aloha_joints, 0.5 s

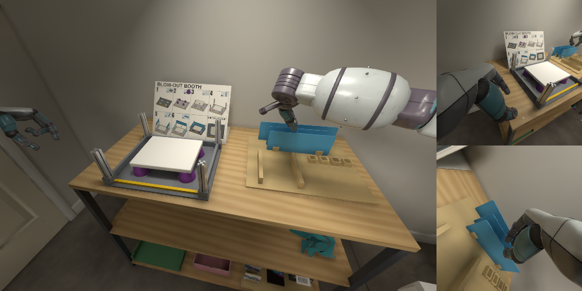R joints 121 56 -91 100 42 -89 45, 820 -420 175, -7 -52 -85, 98 -19 3, 14, tips 21 41 153, 30 75 154, 6 75 155. L joints 93 48 -25 49 94 -96 -23, 824 522 188, -28 -49 -82, -87 49 0, 25, tips 22 -26 154, 22 -90 155, 9 -54 93. Torso joints 405. Base. Head -9 36. Camera 233 -13 532, 80 -12 -59, -15 -99 0
[1.625, 0.838, -0.440, 0.858, 1.649, -1.682, -0.397, 0.21, 0.022, -0.026, 0.154, 0.022, -0.090, 0.155, 0.009, -0.054, 0.093, 2.112, 0.970, -1.590, 1.749, 0.737, -1.559, 0.794, 0.11, 0.021, 0.041, 0.153, 0.030, 0.075, 0.154, 0.006, 0.075, 0.155, 0.405, 0.000, 0.000, 0.000, -0.150, 0.629]

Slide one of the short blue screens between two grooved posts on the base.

[1.624, 0.837, -0.441, 0.855, 1.649, -1.682, -0.400, 0.21, 0.021, -0.026, 0.154, 0.022, -0.090, 0.155, 0.008, -0.054, 0.093, 2.076, 0.977, -1.610, 1.661, 0.704, -1.526, 0.830, 0.11, 0.021, 0.041, 0.153, 0.030, 0.074, 0.155, 0.006, 0.075, 0.155, 0.407, 0.000, 0.000, 0.000, -0.153, 0.629]
